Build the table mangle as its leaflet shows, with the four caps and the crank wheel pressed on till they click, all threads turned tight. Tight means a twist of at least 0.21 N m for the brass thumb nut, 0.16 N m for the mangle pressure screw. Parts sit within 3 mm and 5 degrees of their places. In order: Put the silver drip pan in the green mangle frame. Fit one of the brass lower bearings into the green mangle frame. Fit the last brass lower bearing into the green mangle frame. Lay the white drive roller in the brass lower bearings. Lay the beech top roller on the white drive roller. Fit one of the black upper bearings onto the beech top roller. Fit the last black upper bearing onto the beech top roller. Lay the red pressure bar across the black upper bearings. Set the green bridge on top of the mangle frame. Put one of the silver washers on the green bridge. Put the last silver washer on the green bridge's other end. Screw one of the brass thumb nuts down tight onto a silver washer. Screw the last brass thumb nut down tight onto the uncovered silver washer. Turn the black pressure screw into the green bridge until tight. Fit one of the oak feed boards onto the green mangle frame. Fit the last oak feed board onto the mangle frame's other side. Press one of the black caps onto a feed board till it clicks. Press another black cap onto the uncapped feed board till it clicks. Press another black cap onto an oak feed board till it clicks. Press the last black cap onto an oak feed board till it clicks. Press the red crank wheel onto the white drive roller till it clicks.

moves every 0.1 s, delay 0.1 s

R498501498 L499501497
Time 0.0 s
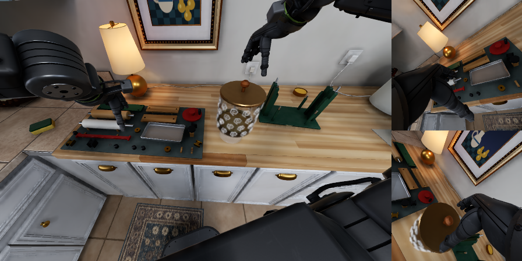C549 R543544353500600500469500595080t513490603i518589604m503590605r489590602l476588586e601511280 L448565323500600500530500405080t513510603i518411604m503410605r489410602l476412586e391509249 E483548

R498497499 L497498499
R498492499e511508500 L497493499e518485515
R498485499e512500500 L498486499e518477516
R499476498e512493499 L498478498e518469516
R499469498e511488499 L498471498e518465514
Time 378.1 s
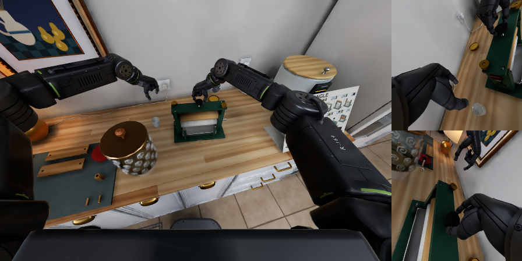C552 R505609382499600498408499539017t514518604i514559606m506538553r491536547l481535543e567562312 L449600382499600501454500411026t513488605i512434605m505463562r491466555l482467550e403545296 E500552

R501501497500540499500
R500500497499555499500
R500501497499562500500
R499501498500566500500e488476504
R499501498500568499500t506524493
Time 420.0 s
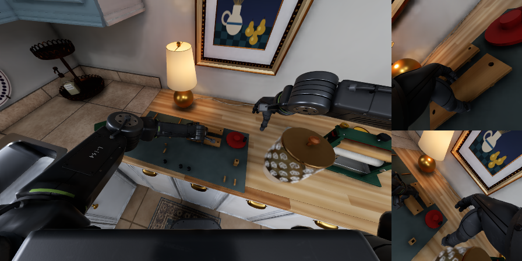C552 R557589333500600500504500600070t513498604i520581606m505581605r492534556l482532550e623543271 L513662362500600500471500404053t514496605i520430605m506430605r492465547l482465542e448580310 E500552

R472546535501505500500 L498491499t500482499r499499499
R471547535501505500500e468509545 L494481499e492482506
R471547535501505500500 L488472498
R471547535501505500500 L472470498500501500500
R471547535501505500500 L455472498500502500500
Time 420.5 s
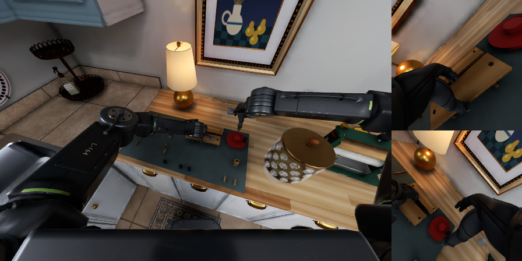C552 R546608348500600499511501599070t513498604i520581606m505581605r492534556l482532550e611547289 L510655362500600501471501404053t514496605i520430605m506430605r491464547l482465542e445576310 E500552

R471547535502505500500 L441474499e444471496
R471546535502505500500 L435476499500502500500e443469492
R471546535502505500500 L433477498499502500500
R472547535501505500500e452525526 L434477498499502500500
R473547535501505500500 L435477498499502500500
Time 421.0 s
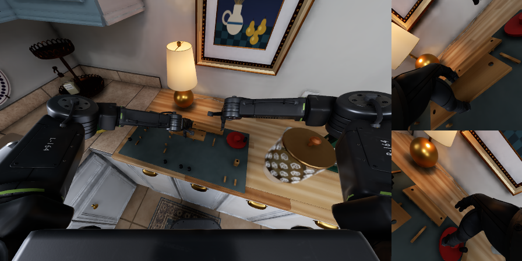C552 R534627363500600499519501598070t513498604i520581606m505581605r492534556l482532550e594557303 L487644362501600501468501405053t513496605i520430605m506430605r491464547l481465542e424564308 E500552

R473546535501505500500 L437478498500502501500
R473544534502505500500 L446481498499502500500
R474542532502505500500 L458486498
R478536527502504500500 L474491499499501500500t499482499i500509500e486485491
R484528521501503500500 L487496499
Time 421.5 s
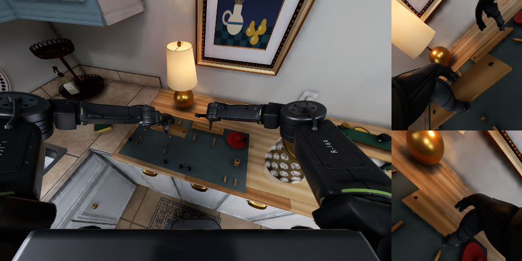C552 R523646378500600499526501597070t513498604i520581606m505581605r492534556l482532550e573570311 L465636361501600500466501406053t513496605i520430605m506430605r491464547l481465542e406556299 E500552

R491518513
R496509506
hold
hold
Lt502483499m499509498
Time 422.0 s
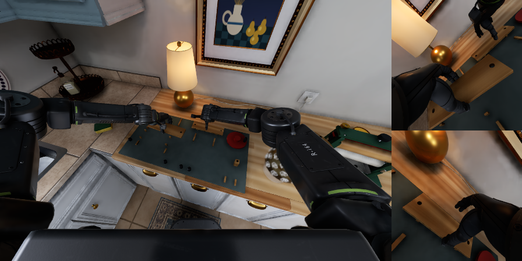C552 R520652383500600499528501596070t513498604i520581606m505581605r492534556l482532550e562576311 L463636361501600500465500406053t512495605i520430606m506430605r491464547l481465542e404554298 E500552

hold
hold
hold
R501501499 L501501498
R502502500
hold
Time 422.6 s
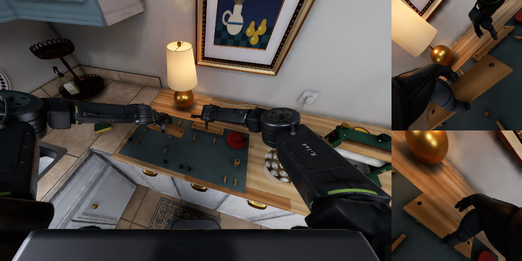C552 R520652383500600500528500596070t513498604i520581606m505581605r492534556l482532550e562576311 L463636361500600500465500406053t513496605i520430606m505430605r491464547l481465542e404554298 E500552

R501501499
hold
hold
R501506499501501500500
R501513499
R501519498500501500500
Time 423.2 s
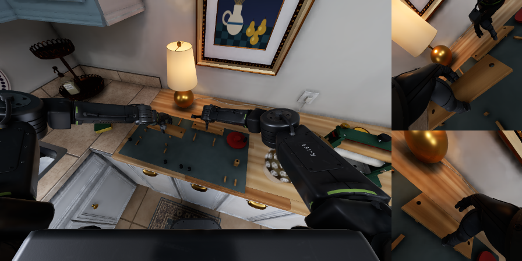C552 R520653383500600500528500596070t513498604i520581606m505581605r492534556l482532550e562577311 L463636361500600500465500406053t513496605i520430606m505430605r491464547l481465542e404554298 E500552

R501520498500501500500
R501519498500501499500
R501518498
R501512498
R501507499
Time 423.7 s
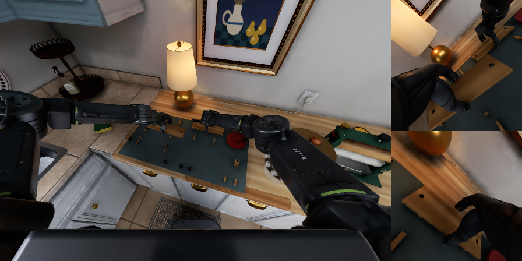C552 R521661383501600500529500596070t513498604i520581606m505581605r492534556l482532550e558582309 L463636361500600500465500406053t513496605i520430606m505430605r491464547l481465542e404554298 E500552

hold
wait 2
Rt500503500i500499500m500497500
Rt500505500i500497500m500495500
Rt500505500m500495500
Rt500505500i500497500m500495500
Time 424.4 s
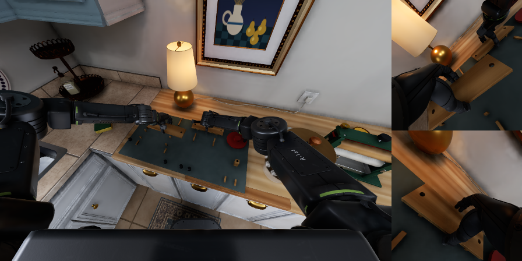C552 R521662383501600500529500596066t513500605i520579606m505578605r492534556l482532550e557583309 L463636361500600500465500406053t513496605i520430606m505430605r491464547l481465542e404554298 E500552

Rt500505500i500497500m500495500
Rt500505500m500495500
Rt500501500i500497500m500495500
Rt500499500i500497500m500501500
Ri500497500m500501500
Ri500497500m500501500
Ri500497500
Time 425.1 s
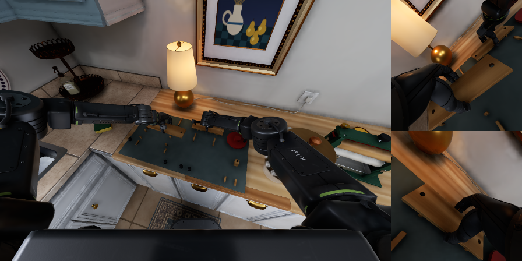C552 R521662383501600500529500596057t513504604i520573606m505574605r492534556l482532550e557583309 L463636361500600500465500406053t513496605i520430606m505430605r491464547l481465542e404554298 E500552

Rt500503500i500501500m500499500
Rt500510500i499498500m500495500r500500499l501501499
Rt501517499i499495500m500492499r500500497l501500498
Rt501517499i499492500m500492499
Rt501517498i500490499m500490498l500500498
Rr500500498l501500498
Rr500500498
Rr500500498l500500498
hold
Rt501518499i499492500r500500498l500500498
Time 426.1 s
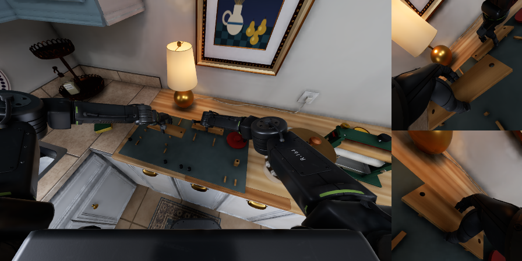C552 R521662383501600500529500596053t513506604i520572605m506572605r492534551l483533546e557583309 L463636361500600500465500406053t513496605i520430606m505430605r491464547l481465542e404554298 E500552

hold
Rr500500498l500501499
hold
hold
Rr499501499l500501499
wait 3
Rr500501499l500501500 Lt501482499i498509499m500508499
hold
R500495499e501492503
R501489498 L502499498501500500500
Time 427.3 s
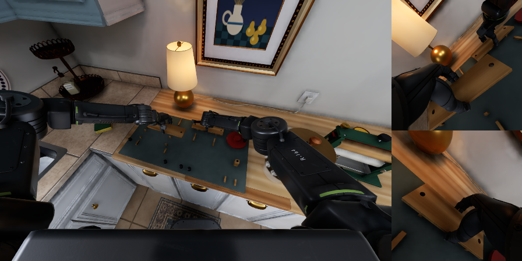C552 R521662383501600500529500596053t513506605i520572605m506572605r491535547l482535543e557583309 L463636361500600500465500406053t513496605i519430605m505430605r491464547l481465542e404554298 E500552

R502477496 L509490495502501500500
R506467492500499500500 L518478492503501499500
R513457482499496501500 L529464488504502498500
R520452471498493501500e556461499 L537454485505502498500e505478503
R525449463497491502500e561458493 L541449484506502498500e508475503
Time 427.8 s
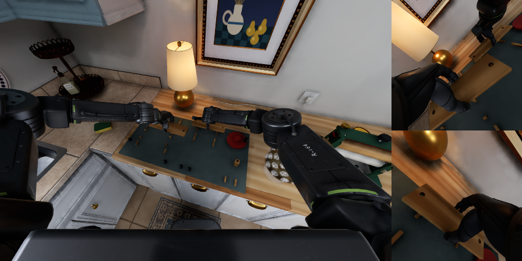C552 R522652381501600500528499596053t513506605i520572605m506572605r491535547l482535543e566575310 L468630359501600503464503407053t513496605i519430605m505430605r491464547l481465542e404552298 E500552

R527448460496490502500e560458487 L543447483506502498500e512473505
R528448459496489502500e557461482 L543448483506503497500e513473505
R527448460496489501500e553463478 L542448483506503497500
R526449460496489501500e550466474 L541448483506503497500
R526448460496490501500e547468470 L541448483506503498500e513480505
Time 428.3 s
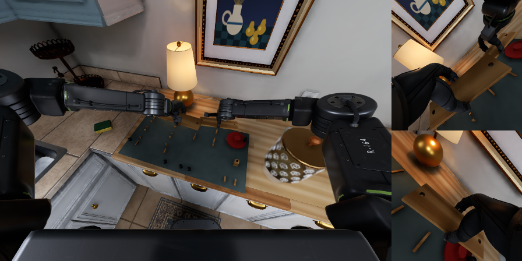C552 R533630366499600497514503599053t513506605i520572605m506572605r491535547l482535543e590559306 L485607354505599512462513409053t513496605i519430605m505430605r491464547l481465542e407542300 E500552

R526448460496490501500e544469466 L541447483506502498500e521471505
R526449460496490501500 L541448483506502498500e524469504
R526449459496489501500 L540449483505502497500e527468503
R526448459496489501500 L537453484505502498500e525472502
R525448460496489501500 L530460487504502498500e521477500
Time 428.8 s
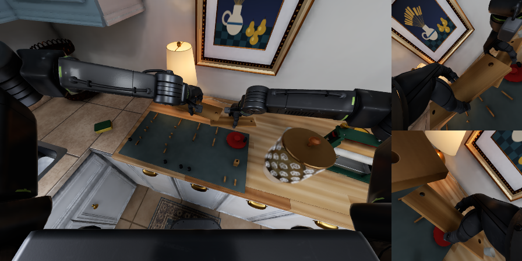C552 R544609350499600493499507600053t513506605i520572605m506572605r491535547l482535543e609547291 L503585348509598520459522411053t513496605i519430605m505430605r491464547l481465542e417531302 E500552

R525448461496489501500 L523470490504502498500e516481499
R524450462496490501500 L513482493t500482498i500509499e510489499
R522452463497490501500
R518460469497492501500
R514470476497493501500
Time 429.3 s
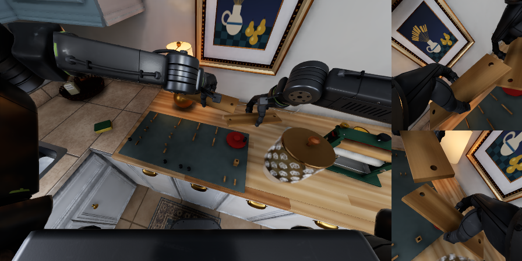C552 R555587334498599488484511598053t513506605i520572605m506572605r491535547l482535543e622542273 L512573345511596524458527413053t513496604i519430605m505430605r491464547l481465542e422524303 E500552

R508482485498496500500
hold
hold
hold
hold
